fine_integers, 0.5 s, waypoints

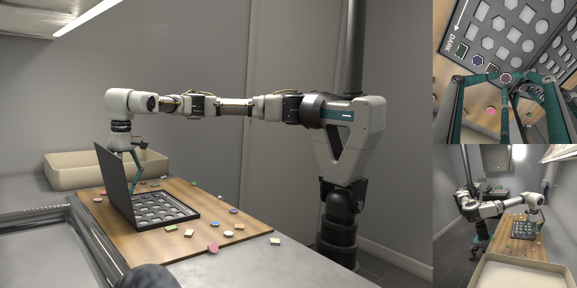R 661 -337 879, 0 0 -100, 100 7 0, 32, tips 0 -22 199, 19 11 199, -19 11 199. Base. Camera 968 600 1228, -57 -80 -18, -82 57 4
66056,-33697,87933,-21443,-22912,12,3183,0,-2203,19929,1944,1115,19934,-1939,1144,19927,0,0,0

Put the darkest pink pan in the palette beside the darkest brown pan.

65551,-35505,87758,-21412,-22877,-117,3181,0,-2138,19931,1925,1117,19939,-1922,1147,19932,2,18,0
